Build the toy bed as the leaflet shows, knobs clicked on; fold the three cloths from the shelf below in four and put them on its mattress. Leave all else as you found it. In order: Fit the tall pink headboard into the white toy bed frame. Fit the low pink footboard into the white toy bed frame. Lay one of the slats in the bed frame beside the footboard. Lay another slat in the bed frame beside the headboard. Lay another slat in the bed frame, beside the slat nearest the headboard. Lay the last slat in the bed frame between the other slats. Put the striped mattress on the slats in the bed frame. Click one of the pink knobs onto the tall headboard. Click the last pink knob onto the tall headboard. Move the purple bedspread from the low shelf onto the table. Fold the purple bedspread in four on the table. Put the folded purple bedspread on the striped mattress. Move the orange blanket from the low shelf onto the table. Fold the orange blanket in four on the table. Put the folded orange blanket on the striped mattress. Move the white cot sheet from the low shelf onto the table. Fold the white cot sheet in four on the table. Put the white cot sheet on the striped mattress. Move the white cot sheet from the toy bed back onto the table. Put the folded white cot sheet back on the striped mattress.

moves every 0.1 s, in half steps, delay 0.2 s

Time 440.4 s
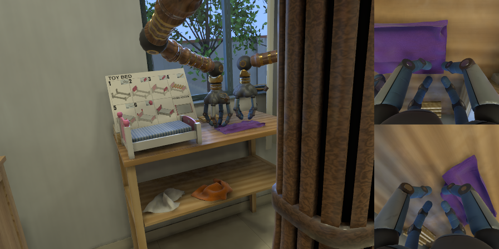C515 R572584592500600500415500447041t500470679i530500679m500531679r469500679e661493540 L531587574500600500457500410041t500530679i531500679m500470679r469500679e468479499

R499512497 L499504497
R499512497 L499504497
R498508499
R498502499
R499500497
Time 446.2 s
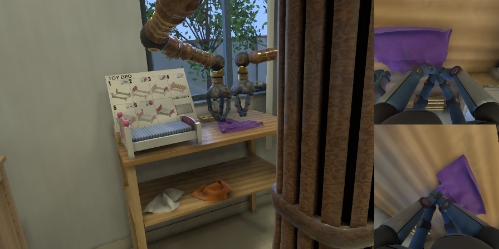C515 R569579591499600500417499445004t500489684i509501683m499513683r489501684e660492541 L534579576500600500457500410000t500509678i512502679m499490680r488498680e469477500

R501490498t500505496i495501496m499493496r506499496 L498490499
Rt500507496i491501495m500490495r510499495
Rr509499495
Ri492501495m500491495
Rr509500495
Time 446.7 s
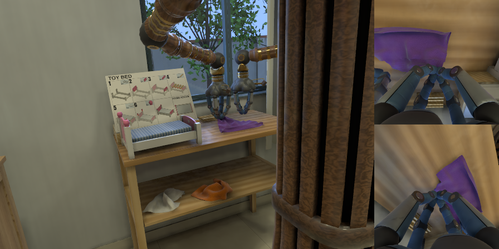C515 R569576591499600500417499445003t500489680i510501680m499512681r489500681e661491541 L534577576500600500457500410000t500509678i512502679m499490680r488498680e468475500

Rr508500495
hold
Rt500506497
Ri493500496r508500496
Rm500492496
Rt500505497
Rr508501496
hold
Rt500505497
Ri493501496m501493496r507500496
hold
Rt500505497
hold
Ri494500496
hold
Rm500493496r506501496
Rt500504497
hold
hold
Rm501494496
hold
Rr506500497
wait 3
Ri495500497
Rr505501497
hold
Rt500504498
Ri495499497
Rt500503498m501495497 L499496497
R501498498501498498500t500497499i502499499m501502499r498500499 L498492499
R504496500501494498500t500484500i515500500m501514500r485500500 L500486500
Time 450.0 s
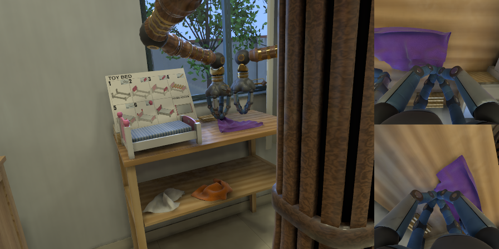C515 R569576591499600500417499445004t500489679i511500679m499512680r489500679e661491541 L534577576500600500457500410000t500509678i512502679m499490680r488498680e468475500

R507496500500492500500t500482499i524500501m500524501r477501500 L500478500
R512496500500490500500t500482500i520500500m500520500e501490503 L502472501
R515494502500488500500t500491500i511500500m500510500r489500500 L501466503
R517494504500486500500i503500500r497500500 L502462504
R517496504500484500500t500501500i500500501m500499500 L501460506
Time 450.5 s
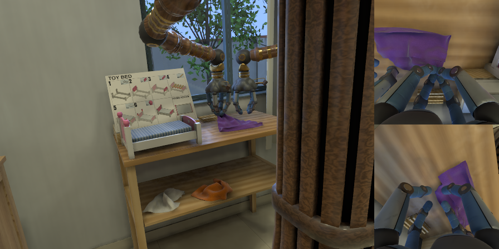C515 R571576591500600500420500440042t500470678i530500679m500531679r470501679e662489541 L534573577500600500457500410000t500509678i512502679m500490680r488498680e468473500

R518494505500484500500i499500500r501500500 L501458506e511480509
R518492505500486500500i498500500 L503460507e510480506
R518492505500486500500t500501500m500499500r501500500 L506460506e515482510
R518494505500484500500m500499500r501500500 L507460507
R518494505500484500500 L508462510
